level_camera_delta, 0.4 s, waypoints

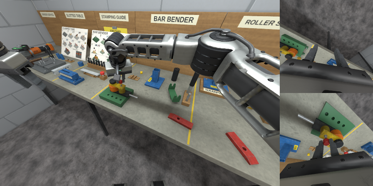R -106 288 421, -11 94 32, -95 0 -31, 21. L -397 212 279, 2 99 16, -99 0 12, 55. Base. Head -3 42. Camera 411, 0 67 74, 100 0 0

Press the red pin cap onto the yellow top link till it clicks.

R501504500500501500479 L501501500500500500500 B500500500 E497499
